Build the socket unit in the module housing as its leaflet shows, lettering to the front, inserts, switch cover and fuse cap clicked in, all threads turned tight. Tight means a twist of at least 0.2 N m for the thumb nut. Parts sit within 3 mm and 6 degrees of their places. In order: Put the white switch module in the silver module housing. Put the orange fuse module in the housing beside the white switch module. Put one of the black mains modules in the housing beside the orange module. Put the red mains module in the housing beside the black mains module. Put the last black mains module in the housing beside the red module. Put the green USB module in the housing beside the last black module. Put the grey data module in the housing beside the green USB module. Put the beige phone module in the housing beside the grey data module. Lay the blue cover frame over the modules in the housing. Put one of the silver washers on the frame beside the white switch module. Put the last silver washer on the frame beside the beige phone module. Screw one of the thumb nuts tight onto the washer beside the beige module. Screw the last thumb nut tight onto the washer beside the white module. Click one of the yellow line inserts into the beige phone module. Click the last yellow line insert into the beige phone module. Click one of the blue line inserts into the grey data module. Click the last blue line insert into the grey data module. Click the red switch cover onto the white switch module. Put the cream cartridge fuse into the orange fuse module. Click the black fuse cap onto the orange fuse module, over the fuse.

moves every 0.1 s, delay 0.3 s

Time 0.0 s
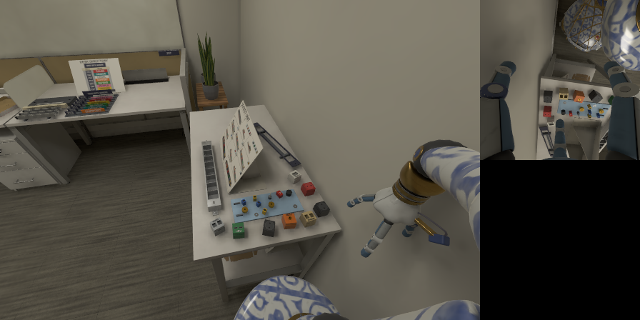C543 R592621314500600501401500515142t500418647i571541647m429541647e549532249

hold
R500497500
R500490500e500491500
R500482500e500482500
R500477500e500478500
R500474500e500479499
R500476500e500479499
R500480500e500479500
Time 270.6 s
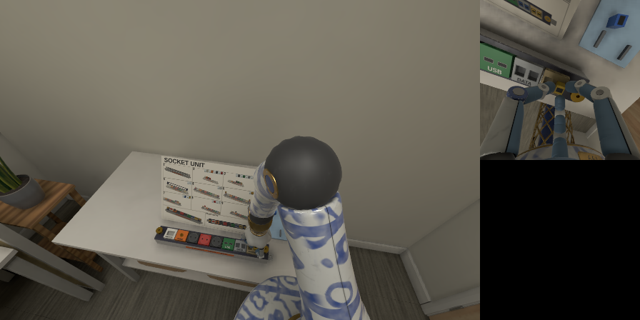C543 R517684327501600502596500473022t500481646i517510646m485509646e521546293

R501498500i501500500m498501500
R501496500
R501492500500501500500
R502487502500503500500
R508487510500510501500
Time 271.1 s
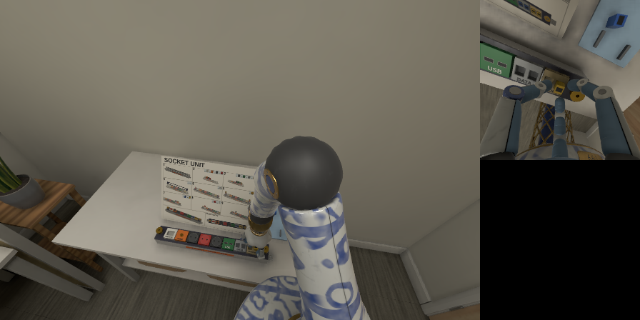C543 R517683327501600502596500473030t500477647i520511647m481511646e521546293

R519491523500522501500
R529500535499533502500
R534509542499540502500
R536515544499543502500e508522537
R535517544499544502500e508525537
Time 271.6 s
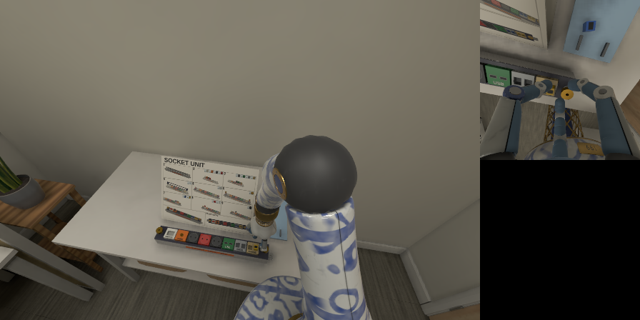C543 R523678334500600502587501451030t500477647i520511647m480512646e524544291

R529516544499544501500e502527533
R521512544499544501500e496528528
R505505539499541501500
R485495532500535501500
R476494522500526501500e474512502
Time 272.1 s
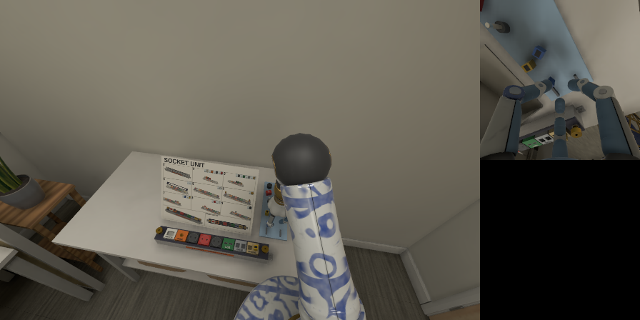C543 R540686358497600500524501403030t500477647i520511647m480512646e527556310

R482500512500515500500e478512502
R490505506500507500500e486510502
R496504502e492506501
R499501501e495503500
R499500500500500500500e498501500
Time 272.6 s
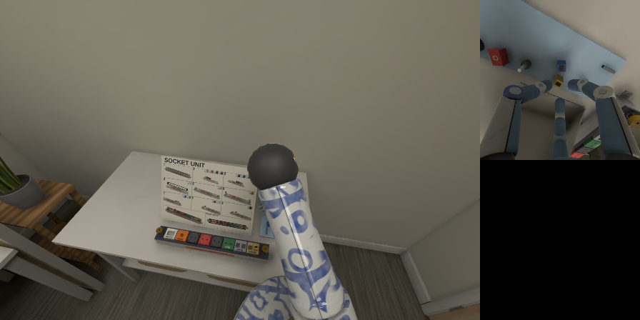C543 R533686371495600500474499403030t500477647i520511647m480512646e515567315

hold
hold
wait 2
R500507500500501497500t500505500i495497500m504498500e490507501
R500513499500501495500e481515502
R499515500t500505500i495497500m504498500e485515503
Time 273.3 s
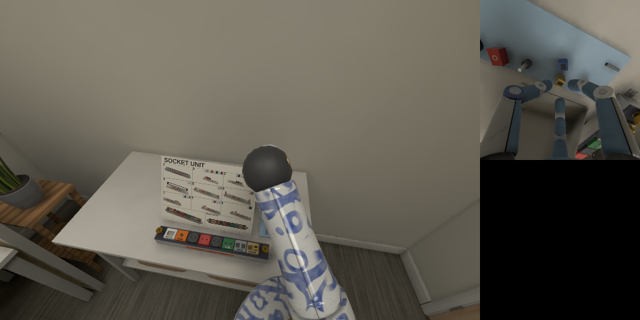C543 R533687371495600500474499404030t500477647i520511647m480512646e514568315

R500512500t500505500i495497500m504498500e495510504
R501507500t500505500i495497500m504498500
Rt500505500i495497500m504498500
Rt500501499i497499498m502499499
Rt500504498i493497496m506497497
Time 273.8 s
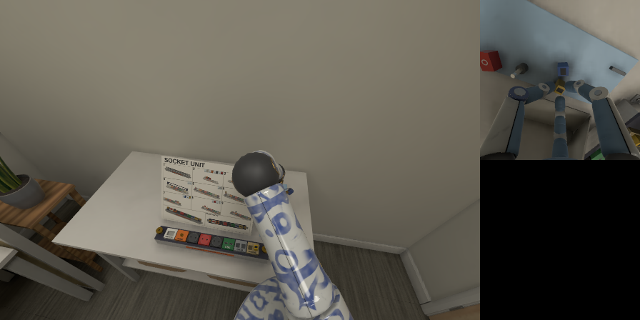C543 R533692371499600500473500404019t500483647i515508647m484509646e509573317

Rt500507496i489494493m510494494
hold
Ri490495495
R500497500
R500493500m510495495
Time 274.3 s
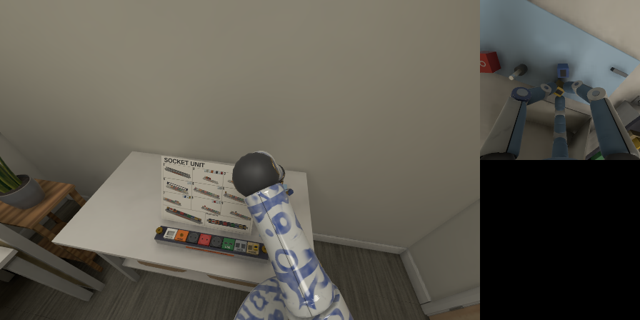C543 R533693371499600500473500404015t500486646i513507647m485508646e509573317

R502487499500499500500
R507482498500498500500
R521475496500493500500
R536470493500487500500
R544471487500478500500
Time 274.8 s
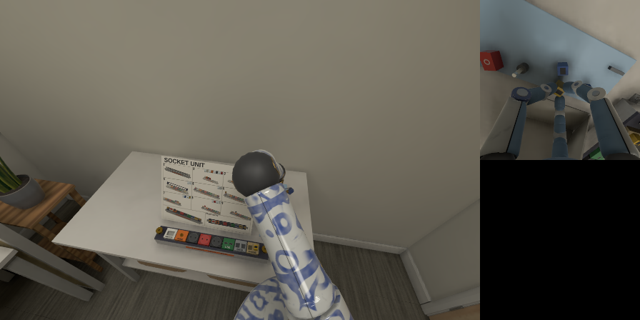C543 R533690371499600501473500404014t500486646i512507646m485508646e509571316

R541475479499469500500
R515481469499461499500
R485488462500456499500
R462494458500454500500
R450499457499455500500
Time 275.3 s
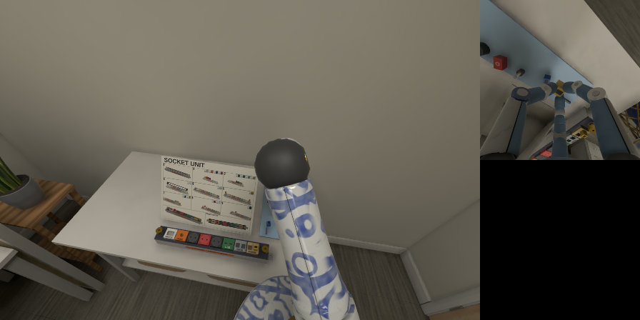C543 R551676365499600501506501400014t500486646i512507646m485508646e521559311

R445501457499457499500
R444502458499459500500
R449503462499463500500
R456505468499468500500
R470508478499478500500
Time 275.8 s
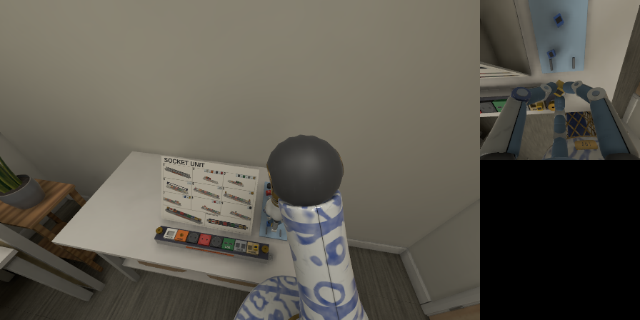C543 R532673343500600501578500437014t500486646i512507646m485508646e522545293

R484509488499488501500
R493507496499495501500
R497503499
hold
R500500499500500501500
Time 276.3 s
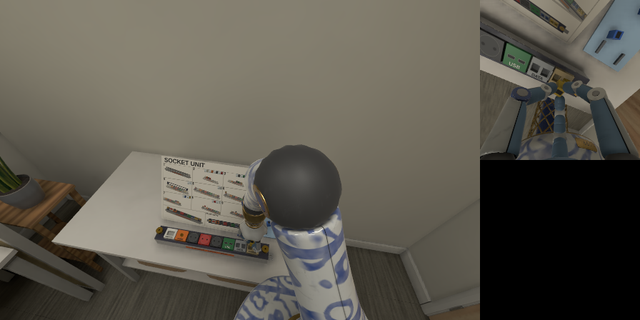C543 R512677328500600500599500483014t500486646i512507646m485508646e517544286

hold
hold
hold
R500503501500495500500
R500507502500491500500i491496496m511496495
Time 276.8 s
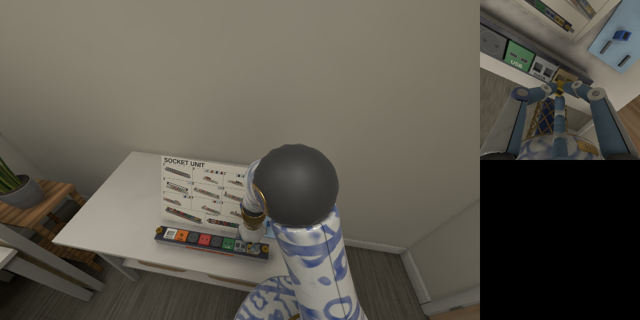C543 R511677328500600500599500484014t500486646i512507646m485508646e517544287

R500509502500493500500
R500508500
R501508500
R500507500
R500504500
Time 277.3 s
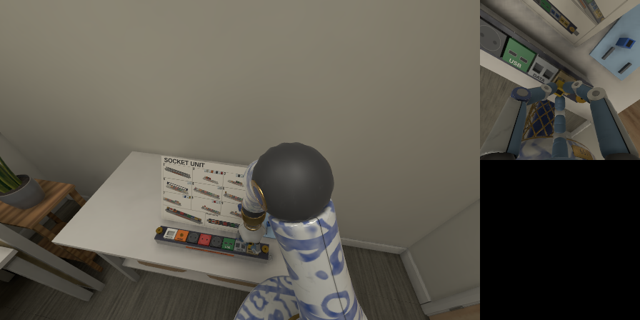C543 R511680328500600500600500493014t500486646i513507647m486509646e517545289

hold
hold
hold
hold
R500503500t500511494i484493491m516492491
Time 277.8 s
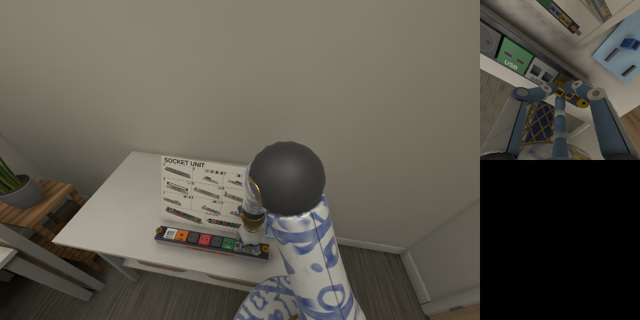C543 R511683328500600500600500493014t500486646i513507647m486509646e516547292

R500507500t500515492i479489487m521489487
R500508500i479489486m522488486
R500507500i479489487
R500507500m522489487
R500508500
R500508499t500515492i480488486m521488487
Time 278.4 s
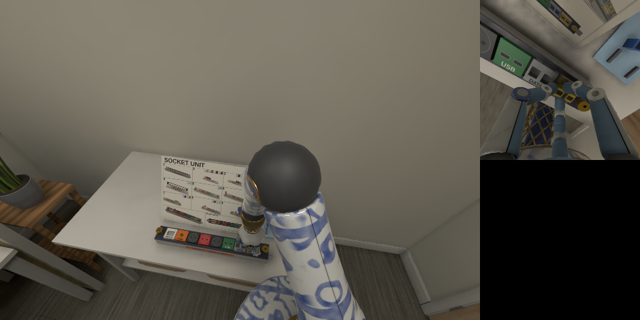C543 R511685329500600500600500493012t500487645i511506646m486508646e516548294

R500507499
R500503500
R500500499
R501498499
R501496499
R500496500
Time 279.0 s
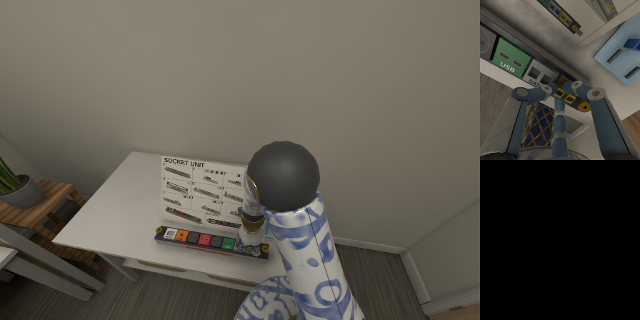C543 R511685329500600500600500493012t500487645i511506645m486508645e515548294

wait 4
Rt500508496i489494494m511494494
Rt500499500i499500500m501500500
Ri501500500m499500500
Rt500499500i501501500m499501500
Rt500498499i501501499m499501499
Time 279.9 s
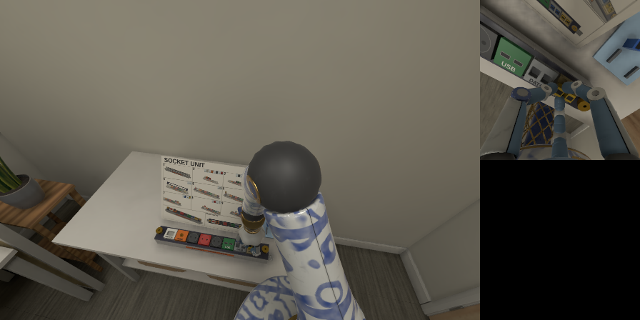C543 R511684328500600500600500493014t500486646i512506646m485508646e516548293

Ri502502499m498501499
Rt500494500i506504500m496503500
Rt500494501
Rt500495501i504503501m498502501
hold
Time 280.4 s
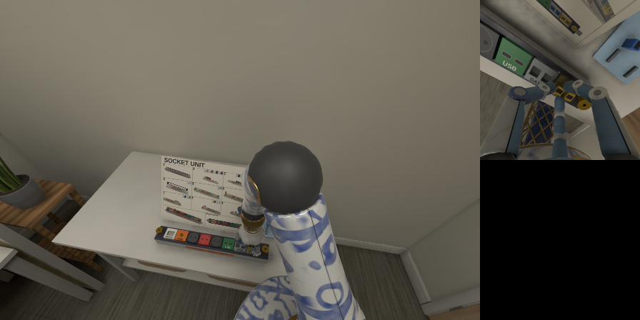C543 R511684329500600500600500493019t500484645i514507646m483509646e516547293

R500498500
R500496500
R501492500500501500500
R502487502500503500500
R506481508499511500500
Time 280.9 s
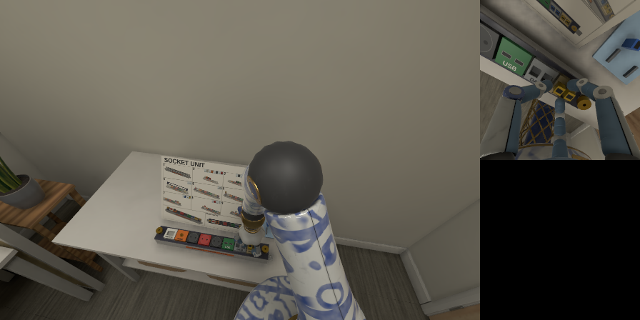C543 R511683328500600500600500493030t500478646i519511646m480512647e516547292

R513475517500523500500
R519475526500534499500
R522479531500540499500
R524485533500543499500
R525489533500544499500
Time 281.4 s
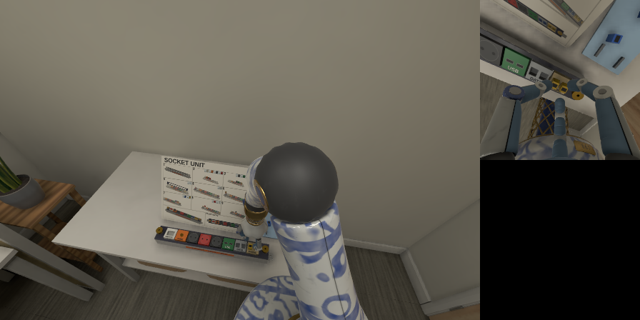C543 R514675332499600500597501475030t500477646i519511646m480512647e518544288

R525499534500544499500
R524513534500544499500
R520527527501536499500
R513539516501522499500
R506539507501510500500
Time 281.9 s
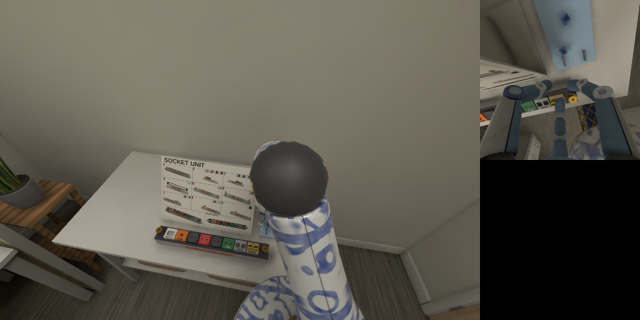C543 R527668350500600499550500413030t500477646i519511646m480512647e516548293

R502529502
R500516499
R499507499
hold
hold
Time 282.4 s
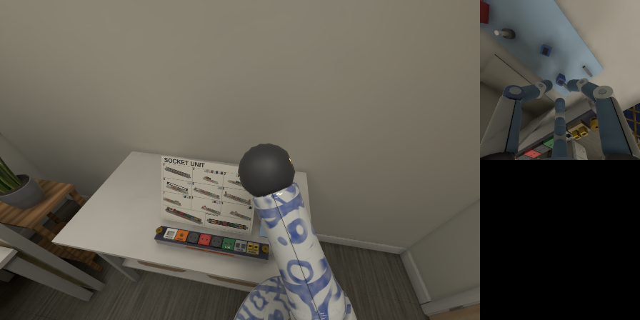C543 R533686358500600499514499401030t500477646i519511646m480512647e512561309

hold
hold
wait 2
R501507499500501500500t500504500i496498500m504497500
R501513498500502500500
R501514499t500505500i496498500m505497500
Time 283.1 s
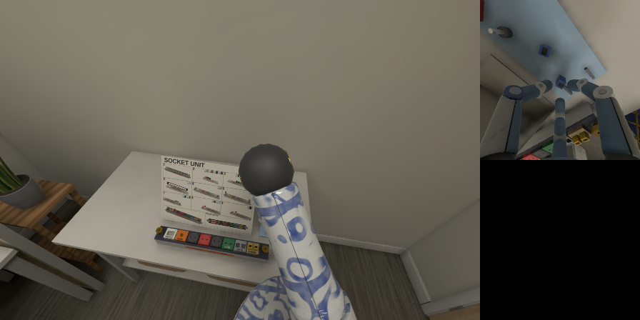C543 R533687358500600500514500401030t500477646i519511646m480512647e512562309

R500511499t500505500i496498500m505498500
R500506499t500504500i496498500m505498500
R500502500t500505500i496498500m505497500
R500500500t500501500i498499499m502499499
Rt500503498i494497497m506497497
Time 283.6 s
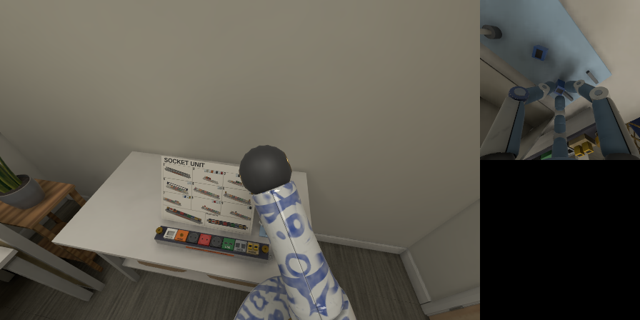C543 R533693358500600500512500401017t500484646i515508647m485508647e513565312

Rt500506496i490494494m510494494
Rt500507496i489494494m511494494
R500499500i490495495
R500497500m510495495
R500493500
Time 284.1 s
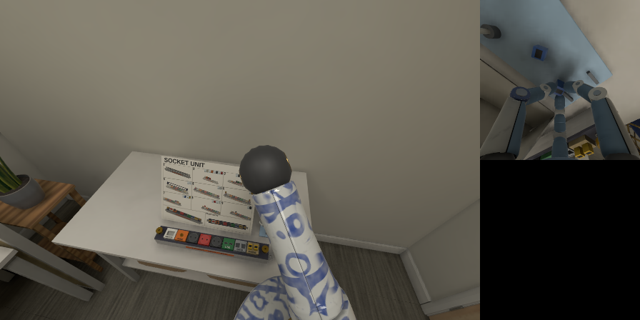C543 R533693358500600500512500401015t500486646i514507646m486507647e513565312

R500487500
R500480500
R500466500
R499455498500498500500
R491454490500488500500
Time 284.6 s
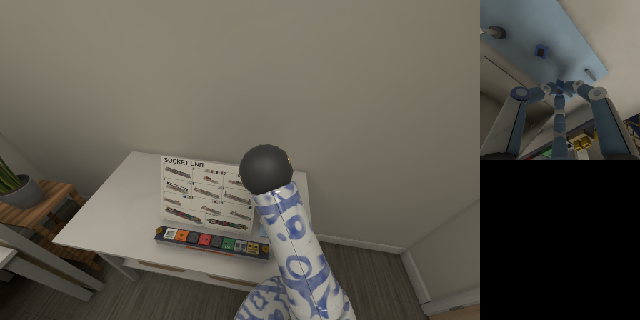C543 R533689358500600500512500401014t500486646i514507646m486507647e513563310

R482462482499476500500
R472481473499465499500
R467500467499457499500
R464509465499453500500
R465510466499454501500
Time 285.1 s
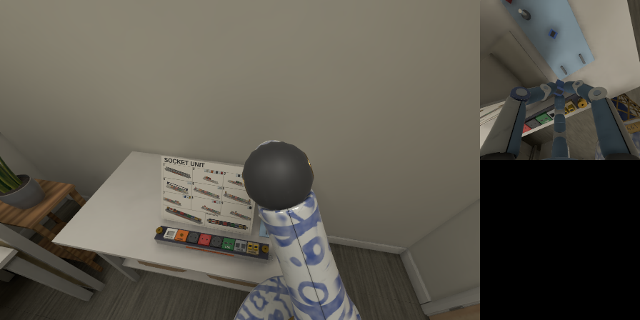C543 R528668352500600501536501407014t500486646i514507646m486507647e514550296

R468510468499458500500
R472511472499463500500
R480512480499474501500
R489511489500486501500t500506498m511496495
R495507495500493501500
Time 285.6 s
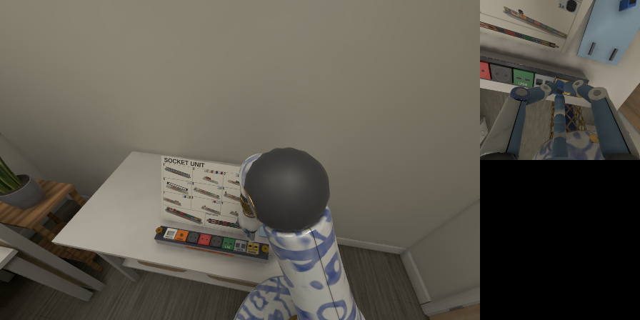C543 R509673334501600500593499464014t500486646i514507646m486507647e514544286

R498503498
hold
hold
hold
hold
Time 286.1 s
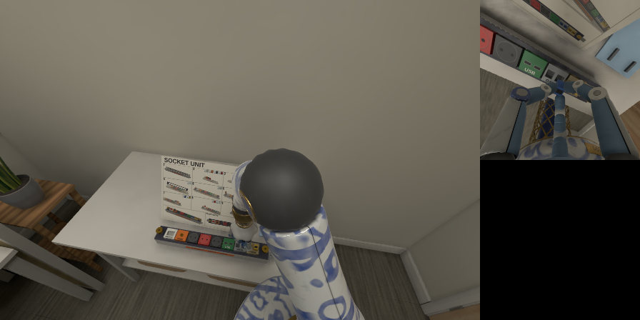C543 R505677329500600500599500484014t500486646i514507646m487508647e513545286

hold
R499504500501503499500
R499508499502505498500
R499509500501504499500
R500508500
R501507500
R500507500
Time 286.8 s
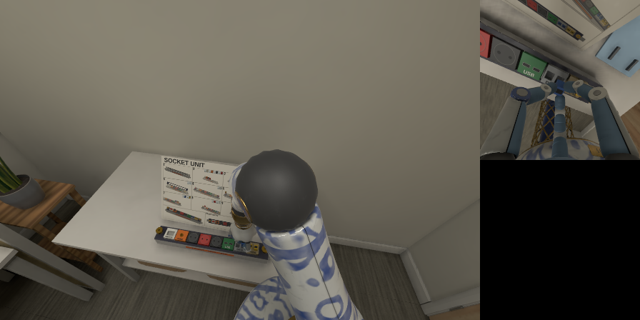C543 R504679329502600502598499479014t500486646i514507646m487508647e511547287

hold
R500501500
Rt500506497i489496495
hold
hold
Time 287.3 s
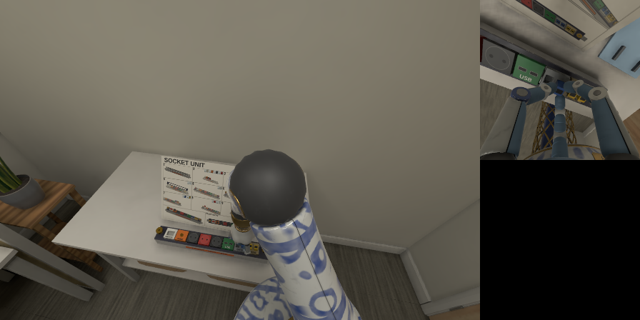C543 R504682329501600501598499478014t500486646i514507646m487508647e510548289

R500503500t500510495i484493491m516492491
R500507500t500514492i478489486m522489486
R500508500t500515492
R500507500m522489486
R500507499t500513493
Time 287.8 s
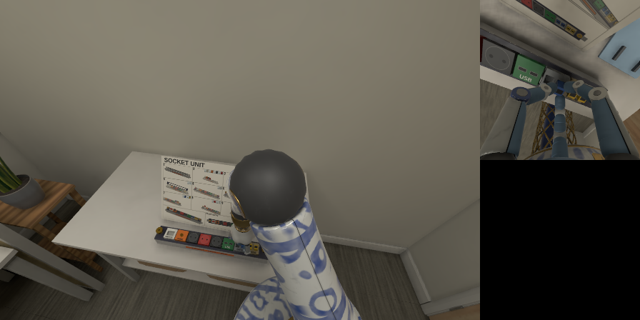C543 R504683329501600501598499478014t500486646i514508646m487508647e510548290

R500508500
Rt500514493i479488487m521488487
hold
R500503500
R500500500
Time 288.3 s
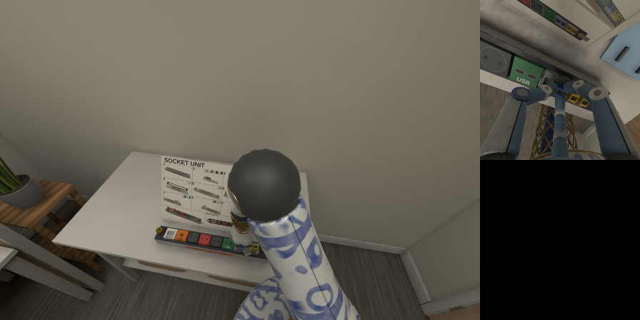C543 R504685330501600502598499478012t500488645i513508646m487507646e509550292

R500498500
R500496500
hold
hold
hold
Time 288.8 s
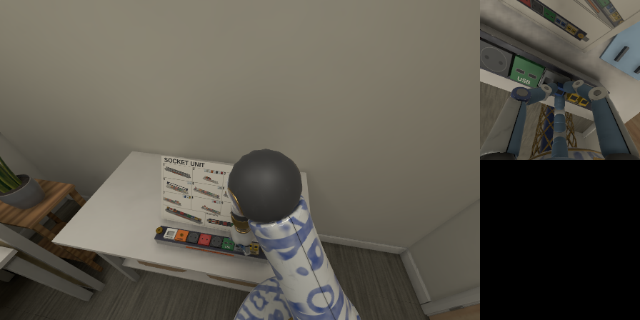C543 R504684329501600501598499479013t500487645i514507646m487507646e509549291

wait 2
R500497500t500508496i489494494m511494494
Rt500499500i499500500m501500500
Ri501500500m499500500
R500497499t500499500i501501500m499501500
Rt500498499i501501499m499501499
Rt500497499i502501499m498501499
R501500500t500494501i505503500m495503500
Rt500494501i504503500
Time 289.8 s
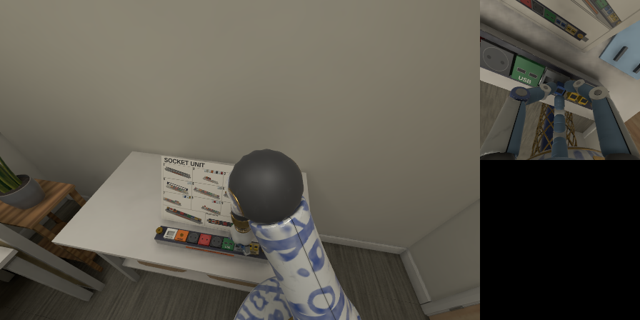C543 R504683329501600502598499478017t500485646i516508647m485508647e510549290

Rm497503500
Ri501501500
R500499500t500499500
R500497500
R501493501
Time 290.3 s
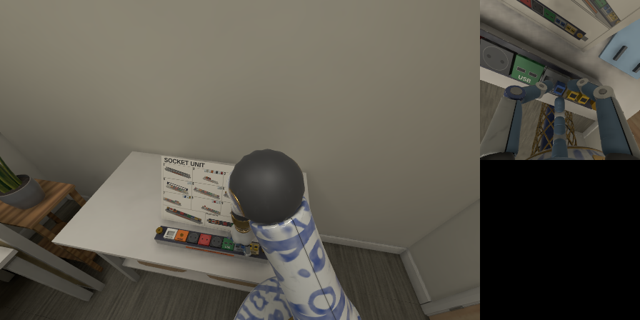C543 R504683329501600502598499478029t500478646i520511646m481511646e510549290

R504488502
R514487506500499500500
R528491513500498500500
R542499520500497500500
R551507524500497500500
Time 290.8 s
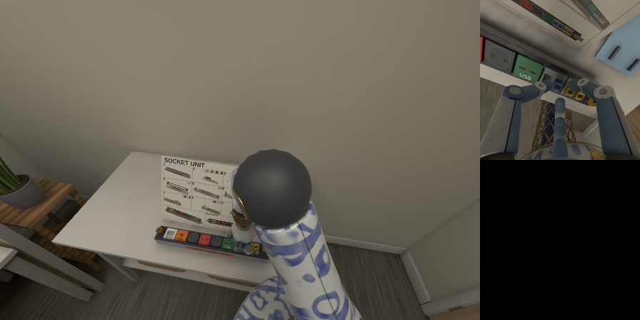C543 R506680330501600502598499479030t500478646i520511646m480512646e511547288

R555511528500496500500
R554513532500494500500
R546511539500489500500
R534507548499482500500
R518503551499478500500
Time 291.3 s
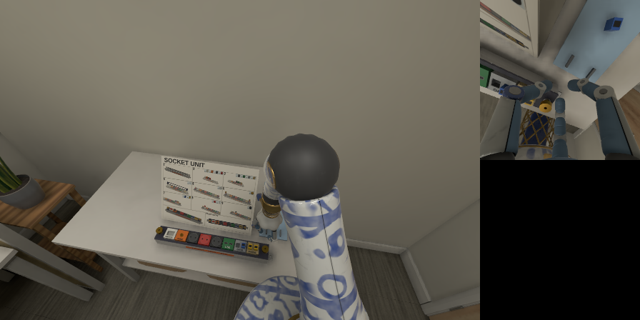C543 R531682343501600501599499485030t500478646i520511646m480512646e523548298

R502500549500477500500
R494500539501481500500
R494505523501489500500
R496507511501495500500
R498504505501497500500
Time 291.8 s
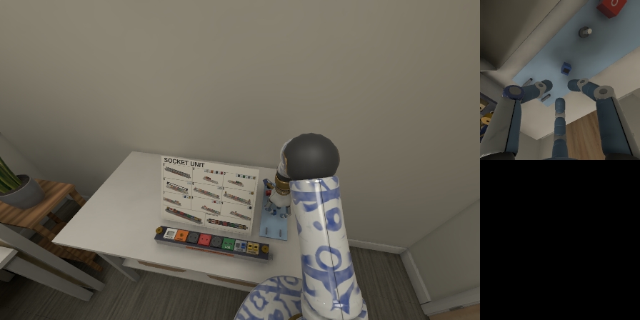C543 R542684368500600499598500521030t500478646i520511646m480512646e532559314

hold
R500500500
hold
hold
hold
hold
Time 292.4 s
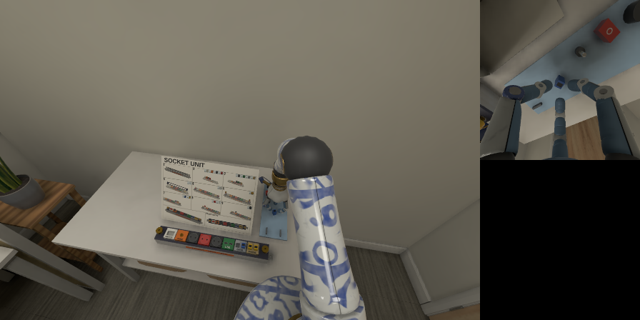C543 R541687372500600500596500529030t500478646i520511646m480512646e532563318

R501506499500501500500t500504500i496498500m504498500
R501512499500502499500
R500514500t500504500m504498500
R500513500t500504500i496498500m504497500
Rt500504500i496498500m504497500
Rt500504500i496498500m504497500
R500500500t500504500i501500500m499500500
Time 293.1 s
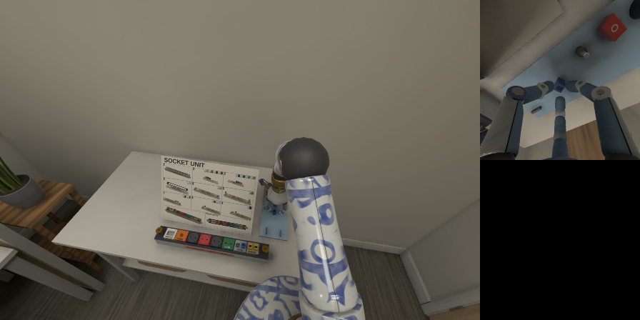C543 R541691372501600500596499527022t500481646i517510646m484510646e532566320

Rt500502499i496498498m504498498
Rt500505497i492495495m508495495
Rt500506496i489494494m511494494
Ri490494495m510495495
R500497500i490495496m509496496
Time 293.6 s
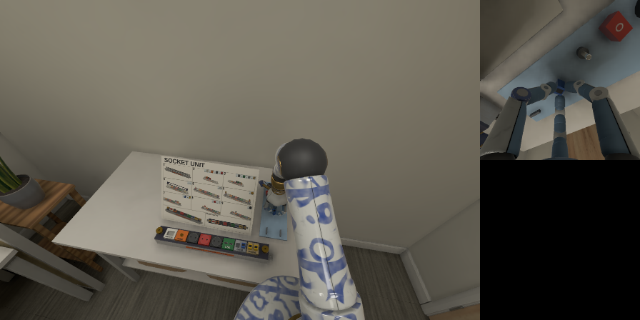C543 R541693372501600500596499527017t500485647i515509647m486508647e532567321

R500493500
R500488499
R502483496
R507476488
R511470477
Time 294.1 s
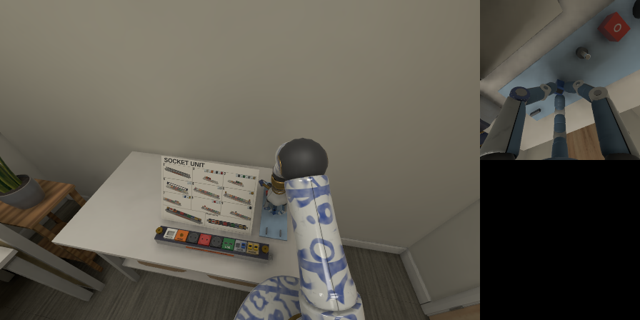C543 R541691372501600500596499527014t500486646i514508646m487507646e532566320

R511469464500502501500
R504472455499504501500
R483480454499508500500
R461489459499512500500
R448496466499514500500
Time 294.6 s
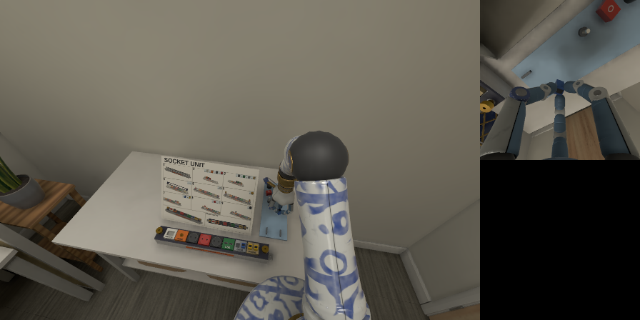C543 R545677360500600501597499525014t500486645i514508646m487507646e535550305

R444500471499514500500
R443502474499514500500
R444503475499514500500
R450504478499512500500
R459506482499510501500
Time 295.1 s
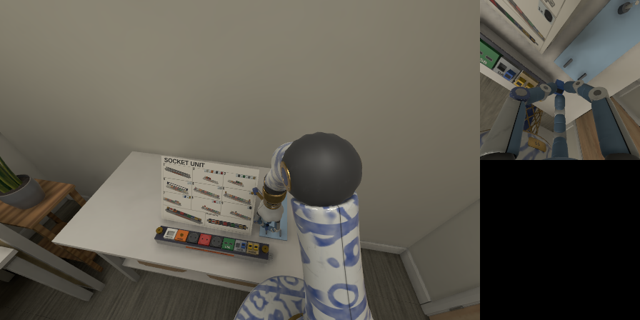C543 R522673341500600501600500502014t500486645i514508646m487507646e522544291

R473507488500507501500t500505498i489496494m509497496
R485508493
R493506497500501501500
hold
R500500500
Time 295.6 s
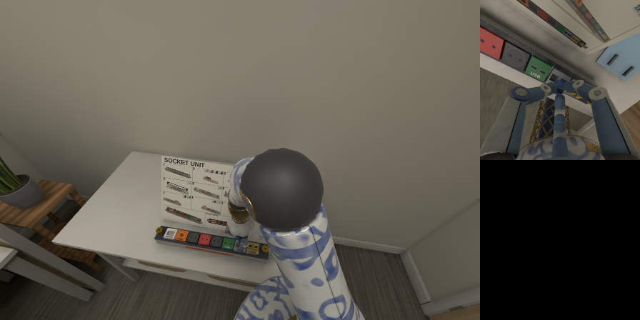C543 R501675331501600500599499485014t500486645i514508646m487507646e513545286

hold
hold
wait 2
R500504499502505498500
R500508497504509496500
R500509497503507497500
